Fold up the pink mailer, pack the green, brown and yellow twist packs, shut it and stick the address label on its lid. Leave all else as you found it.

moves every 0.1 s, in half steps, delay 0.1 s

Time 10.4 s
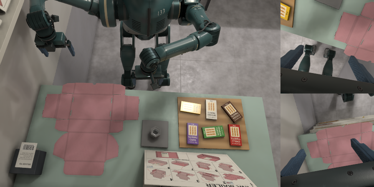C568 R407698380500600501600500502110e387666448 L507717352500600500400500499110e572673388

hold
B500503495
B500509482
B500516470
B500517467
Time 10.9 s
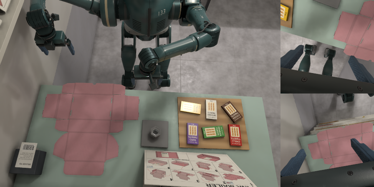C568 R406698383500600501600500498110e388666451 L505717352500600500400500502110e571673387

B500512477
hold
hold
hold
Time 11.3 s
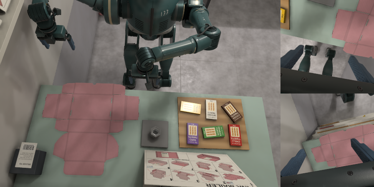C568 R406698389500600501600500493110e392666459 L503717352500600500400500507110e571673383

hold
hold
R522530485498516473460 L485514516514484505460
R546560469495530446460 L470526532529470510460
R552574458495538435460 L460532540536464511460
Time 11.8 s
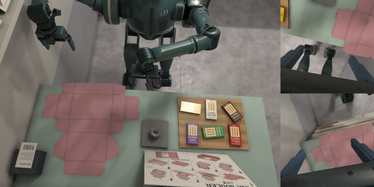C568 R408700388506600500599494489109e391668459 L502718354499600504400498503105e570674383

R552568461495540435460 L463528540536462511460
R550550467500542435460 L469524537536462509460
R546532471505542436460 L471520534537464507460
R541520473508542436464 L471516534537466504464
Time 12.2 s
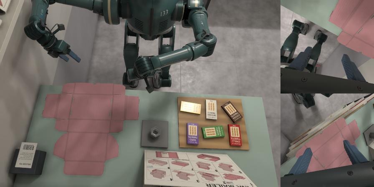C568 R419714381549586490579451463073e384684459 L495724362487595527404494474069e569682380

R537514475509542437500 L474514531537466504500
R529504475512540437500 L476512529537468501500
R523494475516538439500 L480508528538468500500
R516486477519538438500 L481506526537468499500
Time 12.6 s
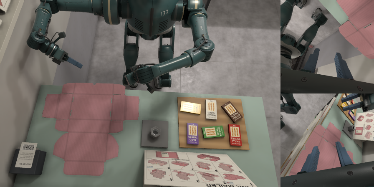C568 R427717375577558475535428440037e381703461 L489727368475585547413502451034e569689378

R513482477520536437500 L481504523537468499500
R506476476520534437500 L482502522538470497500e510524495
R501472476522532436500 L482500519539470496500
R492468476523530434500e516556518 L485500516538470494500
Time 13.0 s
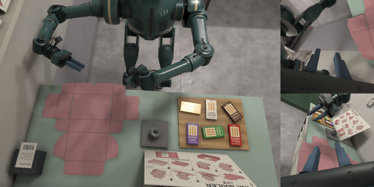C568 R430713370588525459485434427037e383723464 L485728373463570561427519434033e570695377

R489468476525526435500 L486498515538470494500
R485466475526524434500 L488496513539470493500
R482466475526520434500 L486496512541472491500
R479466475527516433500 L486494509541472491500
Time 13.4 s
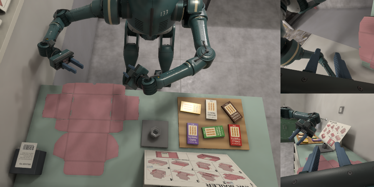C568 R428706365582493443445466424037e386734467 L482727377451553569444542429033e574700376

R479466475529514431500 L489492506542472493500
R481468474529510431500 L492490506542472493500
R479470472529506431500 L490492505544474491500e526520502
R479474472530504432500 L489492503544474491500
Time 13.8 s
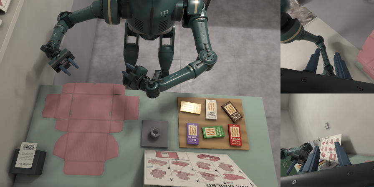C568 R424699359566469431431514429037e389740468 L479726378439534571461566435033e578706376

R481476471530502432500 L490490502542474490500
R485480469532498434500 L492490500544474491500
R489484468532496434500 L491490497544476491500
R495490468533494435500 L491490497546476491500
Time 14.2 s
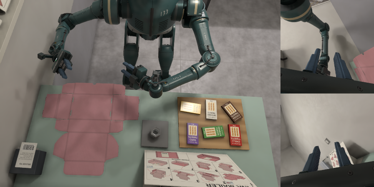C568 R420694353546458422449560438037e389741467 L477724379428517567477586454033e583711377

R499494469534490434500 L491488497546476491500
R503498467536490435500 L493492496548476493500
R507504469539490438500 L491492495548478493500
R509510470540488439500 L493494493549478491500
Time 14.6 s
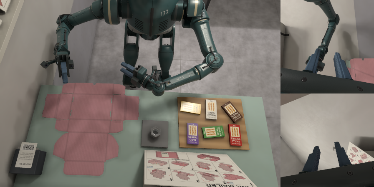C568 R419693346531461413490589456037e388739463 L475722378417500556489598483033e589716378

R510512474538488442500 L493494493545480493500e523514508
R508508483523494464500 L496498496528486496500
R503504494509498487500
hold
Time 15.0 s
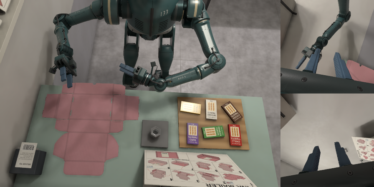C568 R421695341525473407528594480037e386734459 L474721377410489542494599512033e593719380

L500498500500500500500
hold
R501500499503500497500 L500500500503500500500
R507508490516496477500 L497498497520492496500
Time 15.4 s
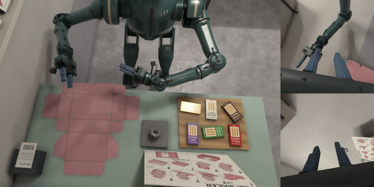C568 R421695341525474407529594482037e386733460 L474721377410489542494599513033e594719380

R512518481534492455500e494480483 L494498495538484494500
R515524481543492442500e492476482 L494498495549480494500
R514530485546494442500e494474480 L494500495552480494500
R510534490547498443500e495478482 L494502495551480495500
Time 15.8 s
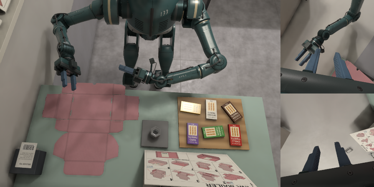C568 R424699337523490403558581505037e385730457 L473720376405483527494592539033e596723381

R508536494549500442500e497484483 L493504496549482494500
R507538498547502440500e499490483 L494506497549484494500
R503540503547506443500e501498484 L494506497548484495500
R503540506547508443500e502502483 L496508499548484495500
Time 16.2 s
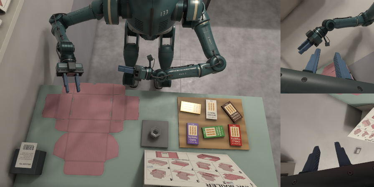C568 R425707336523515404586543527037e384727453 L471721375402480508491572569033e599730385

R502538510547510443500 L497510500549484497500
R499538513546512445500 L497510500548486498500
R499536516546514445500 L499510501545488498500
R499532518546518445500 L500510503544488497500
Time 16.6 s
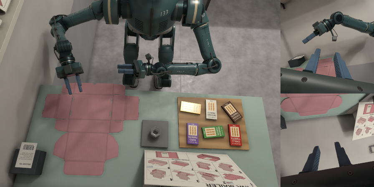C568 R425715339526537411596495526037e385727450 L470723375402483490483544588033e598743390

R499530518546520445500 L500510503545488498500
R501530520546520445500 L502510504545488498500
R501528520546520445500 L502512504544488500500
R504524523546522445500 L502512504544490500500
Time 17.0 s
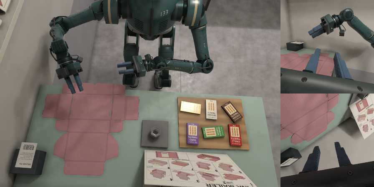C568 R425721343533554423587451503037e385728447 L471725376403490477476514596033e594757399

R504520523546524447500 L504512504544490500500
R505518521546524447500 L506510505543490501500
R506516522546524447500 L506510505544490503500
R508514521549524447500 L507512504544492503500
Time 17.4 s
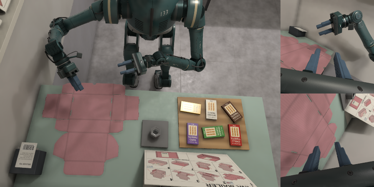C568 R426725348544563436560427468037e386728445 L472728377405498468469483593033e587768408

R508510521548524449500 L507512504544492503500
R509506519549524450500 L509514503544490503500
R509506519549524450500 L510514504544490503500
R511502518551522449500 L513516501544492505500
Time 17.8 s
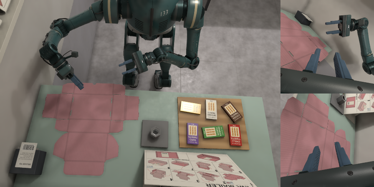C568 R428727352558565451524429433037e386729444 L473730378408507462464453581033e580774416

R509500517552520450500 L516516501544492505500
R508498515553520451500 L517518499545492504500
R508498515555520453500 L517520499545490504500
R506498514555518453500 L518524501546490507500
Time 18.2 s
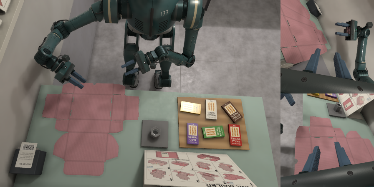C568 R430727356573558465490458410037e387730442 L477734378410517461462429558033e575778422

R506496511555516453500 L520526502547490508500
R503496511556514454500 L523528502548490507500
R500494508556512454500 L523530502548490507500
R500494508556512454500 L524532501548490507500
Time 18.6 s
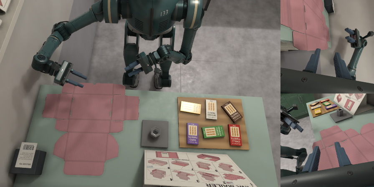C568 R430726358587543476472504404037e388731440 L481739379411525461463411527033e572780429

R500494506554510457500 L523530502546492507500
R499496504536506473500 L514518502528494505500
hold
hold
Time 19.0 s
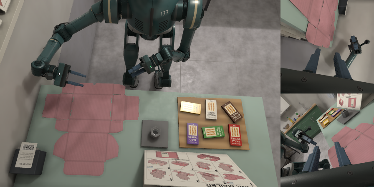C568 R430725359595527482472541413037e389733440 L485744379412531464466406501033e570782435

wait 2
R500502500 L500502500
Re500492503 Le510492504
Re500488506 Le514486508
Re500484506 Le515482514
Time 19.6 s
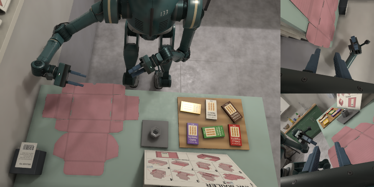C568 R430725359594527482472541413037e389733440 L485744379412531464466406502033e570781435

Re502484504 L500502500e512480517
Re503480506 Le513474521
Re503478506 L501502499e516470523
Re503474506 Le518466522
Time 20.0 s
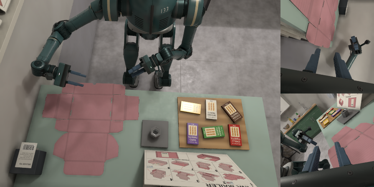C568 R430725359595527482472541413037e389729441 L485744379412531464466406502033e573777438

Re504474504 Le518464522
R500502497e504474504 Le518462522
Re504472504 Le518460522
Re506472505 Le516458521
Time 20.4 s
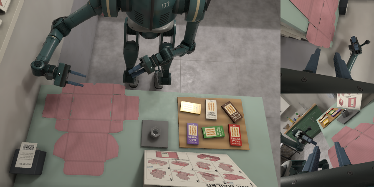C568 R430725359594527482472540413037e390724442 L485745379412531464466406501033e577769443

Re507472504 Le516458518
Re506472503 Le516458515
Re506472503 Le515458514
Re507472501 Le513458512
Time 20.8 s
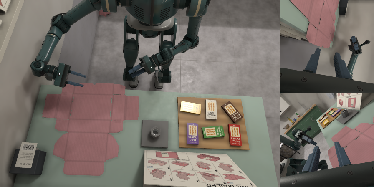C568 R430725359595527482472540413037e391718443 L485744379412531464466406502033e580761447

Re507474501 Le513458512
Re507476501 L500500500e510460510
R500498500e506480500 Le507468507
Re506484500 Le507476504
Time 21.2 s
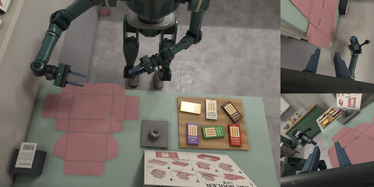C568 R430725359595527482472540413037e393712443 L485744379412531464466406501033e583752449

Re503488500 Le506482503
L501498499
L500498500
hold
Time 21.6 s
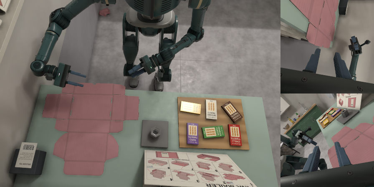C568 R430725359595527482472540413037e394710443 L485745379412531464466406501033e584748450

hold
hold
hold
L472526504500500511500
L446552508501502525500
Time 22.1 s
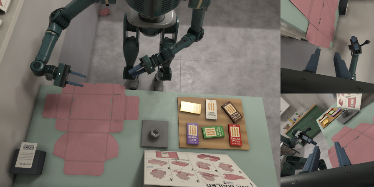C568 R430725359594527482472540413037e394710443 L485745379412530464467406502033e584748450

L439564509501502528500
L444556508501500525500e511488450
L448540509501500523500e526474399
L465532503501498514500e540456357
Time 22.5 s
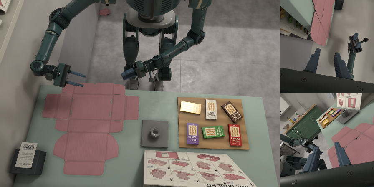C568 R430725359594527482472540413037e394709443 L471756381407513465486401501033e584747445

L484532496502498507500e530446356
L491530495502498507500e507450387
L487522499500500508500e486468430
L482520499500502508500e475484463
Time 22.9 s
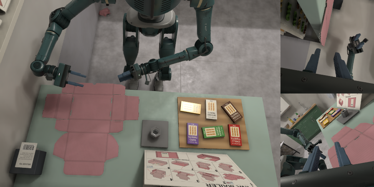C568 R430725359594527482472541413037e394709443 L467762381407506464493400500033e589738418

L479518499500502508500e469492477
L467518483502500507500e452490472
L452518461500500506500
L453510451
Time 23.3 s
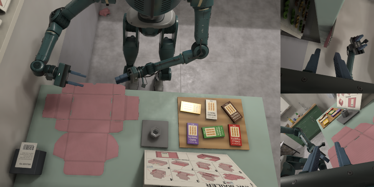C568 R430725359594527482472540413037e394709443 L462766379407501464499400500033e582735411

L464504456
L481500471
hold
hold
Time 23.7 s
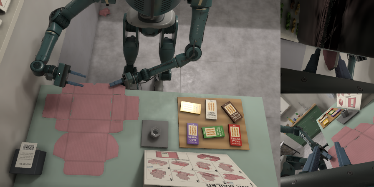C568 R430725359594527482472540413037e394709443 L455767371406500465500400500033e571731405

L500500497500500500466
hold
hold
hold
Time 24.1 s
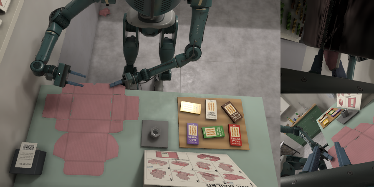C568 R430725359594527482472540413037e394709443 L455768371406500465500400500015e571731405

hold
hold
L513500501497500500500
L544494514490504502500
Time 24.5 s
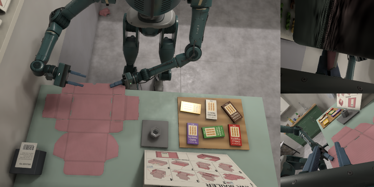C568 R430725359594527482472540413037e394709443 L455767371406500465500400501002e571731405

L573490527485508502500
L585486535479510502500
L585486535477512504500
L583488534480512504500
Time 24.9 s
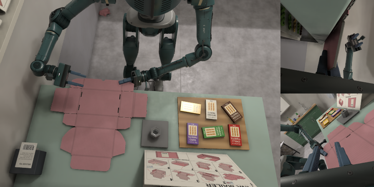C568 R430725359595527482472540413037e394709443 L470765377405496470500401512002e584730405

L583490534483512503500e569470493
L586490534485510505500e565468495
L586492534486510506500
L586494534487512505500
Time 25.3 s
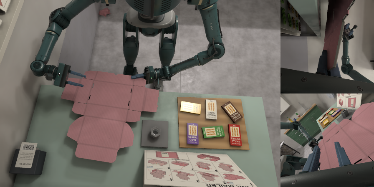C568 R430725359595527482472540413037e394709443 L488763383403491478504403523002e600724404

L586494534486512503500
L586494531486512503500
L585496532487512505500
L586494531487510505500
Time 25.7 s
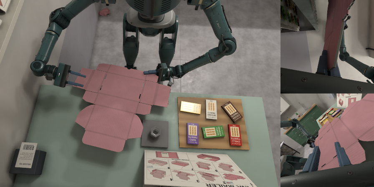C568 R430725359595527482472540413037e394709443 L506762390401488488508405531002e612717405

L573494527489508503500
L540496516
L512498505497502503500
hold
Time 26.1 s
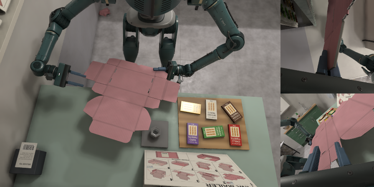C568 R430725359594527482472540413037e394709443 L518761395401486493511407536002e621712408

hold
R501518501525500491500
R501538501549500483500
R503548500560500479500
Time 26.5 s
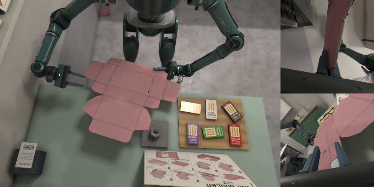C568 R430728359596525485474552419037e394710442 L518761395401485493511407536002e620712408

R503546500560498479500
R504546501560498479500
R506546500559500481500
R514546497556500481500
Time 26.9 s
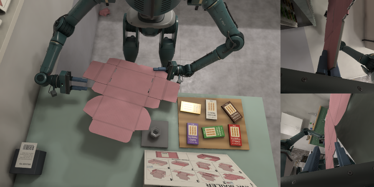C568 R431738360599515495484585449037e400713433 L518761394401485493511407536002e620712408

R528542493549500483500
R553528484531500490500 L500500500
R574514476513500498500
R583504473
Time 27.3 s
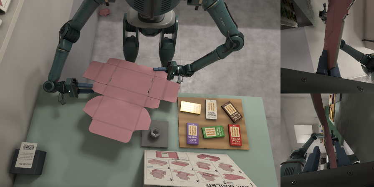C568 R439745357600507498493597476037e407717426 L518761394401485493511407536002e620712408

R577502476503500500500
R563500479
R548500484501500499464
R525500491
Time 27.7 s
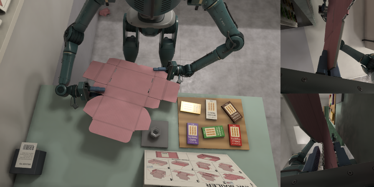C568 R454745353600506498493597478036e411720425 L518761394401485493511407536002e620712408

R508500497
hold
hold
hold
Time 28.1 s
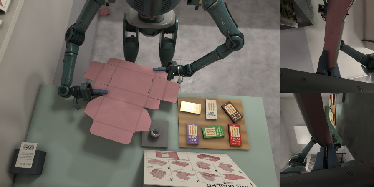C568 R456745352600506498494597478003e412721424 L519761394401485493511407536002e621712408

hold
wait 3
R486496515497510497500 L498488493500510497500
R470490529493520496500e460506569 L498478487504520493500
R459486541488526492500e451504594 L492466482507526487500
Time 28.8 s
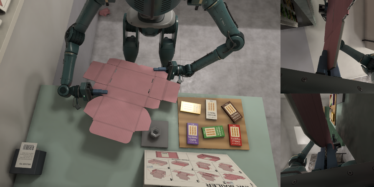C568 R455745353600506496494597478003e411721426 L519761394401486495511407535002e621711407

R455482545486526492500e457500596 L488464481508526483500e490436449
R454480547483528492500 L485460481509526478500e487430450
R454478547479526494500 L478460482509522476500e489432459
R453478544470520497500 L471462490512514470500e492440471
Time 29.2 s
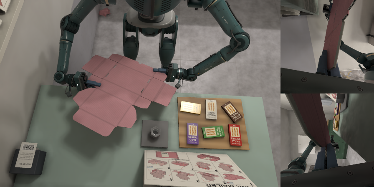C568 R446741362597499476493595470003e402722447 L517754389401499514505404528002e619698397

R456478538463516501500e506512561 L464464494514506467500e492436473
R463482525462508503500e522528532 L462468503517494467500e492442479
R469486515463502504500e527530503 L462476511519486468500e497456486
R479490505465496506500 L465486514522478471500e503478497
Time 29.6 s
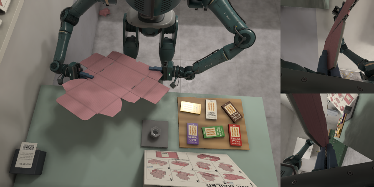C568 R436737370593492465489586450003e401723459 L511746388404519520485403519002e617685392

R487492499466494507500 L468490514522474474500e503498503
R494496495469490510500 L471494517523470478500e512524514
R498498490472488510500 L471498519526468481500
R502502489476486508500 L472502521529468483500
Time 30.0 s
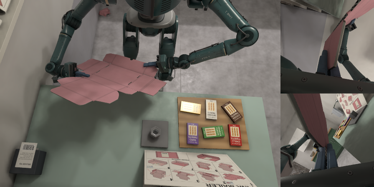C568 R432735370595489472488571431003e404725455 L504743392407535507465406500003e619684392

R505504486479484508500 L475504521531468488500e510600551
R509506484481484509500 L477504519534468490500e496592545
R512508484481486509500 L478506515539466490500
R515510484482486508500e507490449 L478506512544466491500
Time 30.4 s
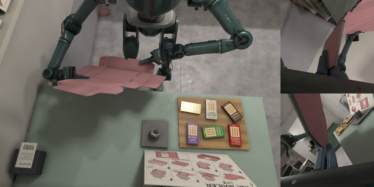C568 R433735367598491484493559420003e405725444 L499744396411545493459414471002e621704403

R515508484485486508500 L478504509545468493500
R511506488489490506500 L485502505530480498500
hold
hold
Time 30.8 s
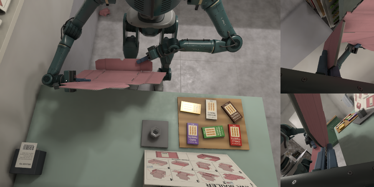C568 R435737364600494494498551414003e407722435 L495745398416553488463428441002e617715407

L499500501501500501500
hold
hold
R511506494493496504500 L493502499525488499500
R519510488489490509500 L490506499550474500500
